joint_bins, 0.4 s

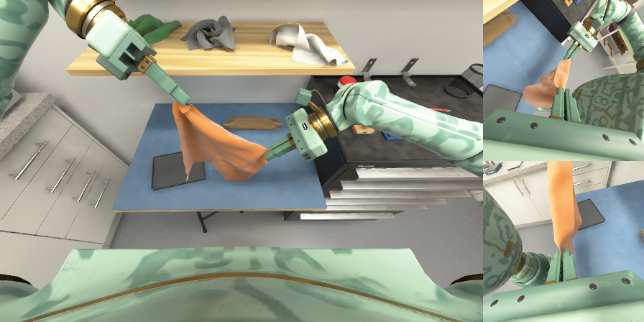R joints 67 54 -69 124 124 -66 -22, 361 -71 1041, -13 76 -64, 99 14 -3, 3. L joints 81 46 -49 113 152 -107 43, 385 109 1193, -18 -63 -75, -84 -30 45, 2. Torso joints 360. Base. Head 0 58. Camera 127 0 1381, 53 0 -85, 0 -100 0

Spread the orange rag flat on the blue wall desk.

150 140 127 135 138 104 151 2 119 126 132 139 113 128 111 0 128 128 128 128 128 128
